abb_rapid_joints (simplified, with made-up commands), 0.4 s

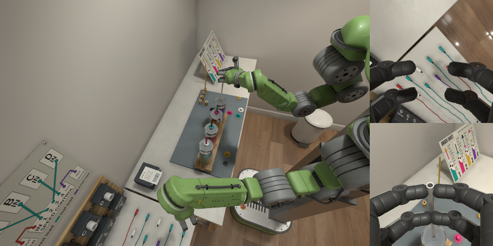R joints -22 -43 89 84 83 117 -82, 492 -257 441, 57 -67 -47, -77 -64 -1, 3, tips 19 -10 130, 18 9 130, -18 5 129, -18 -7 129. L joints 27 -3 90 27 64 -152 -9, 485 407 305, 0 0 -100, -71 71 0, 35, tips 18 25 130, 18 -25 130, -18 -25 130, -18 25 130. Torso joints 817. Base. Camera 388 485 1022, 27 -53 -81, -93 -34 -8
T_ROB_R: MoveAbsJ [-22.3,-43.4,89.4,84.0,83.2,117.1,-81.6], v10, fine, tool0;
T_ROB_R: g_MoveTo 2.9;
T_ROB_R: Set_thumb [18.5,-9.9,129.8];
T_ROB_R: Set_index [18.4,9.0,130.2];
T_ROB_R: Set_middle [-18.4,5.3,129.3];
T_ROB_R: Set_ring [-18.4,-6.6,129.0];
T_ROB_L: MoveAbsJ [27.4,-2.9,90.2,27.2,63.5,-152.0,-8.7], v10, fine, tool0;
T_ROB_L: g_MoveTo 34.7;
T_ROB_L: Set_thumb [18.4,25.3,130.1];
T_ROB_L: Set_index [18.4,-25.4,130.3];
T_ROB_L: Set_middle [-18.4,-24.6,130.0];
T_ROB_L: Set_ring [-18.4,24.5,130.0];
Set_torso [817.3];
Set_base [0.0,0.0,0.0];

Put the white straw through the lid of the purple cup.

T_ROB_R: MoveAbsJ [-22.2,-45.0,74.4,87.5,89.1,106.1,-64.2], v300, fine, tool0;
T_ROB_R: g_MoveTo 0.0;
T_ROB_R: Set_thumb [18.5,-6.0,127.3];
T_ROB_R: Set_index [18.4,2.8,127.1];
T_ROB_R: Set_middle [-18.4,0.4,126.1];
T_ROB_R: Set_ring [-18.4,-1.1,125.8];
T_ROB_L: MoveAbsJ [27.3,-2.8,90.0,27.2,63.5,-151.9,-8.8], v10, fine, tool0;
T_ROB_L: g_MoveTo 34.8;
T_ROB_L: Set_thumb [18.4,25.2,130.1];
T_ROB_L: Set_index [18.4,-25.5,130.2];
T_ROB_L: Set_middle [-18.4,-24.9,130.2];
T_ROB_L: Set_ring [-18.4,24.8,130.1];
Set_base [0.0,0.1,0.0];
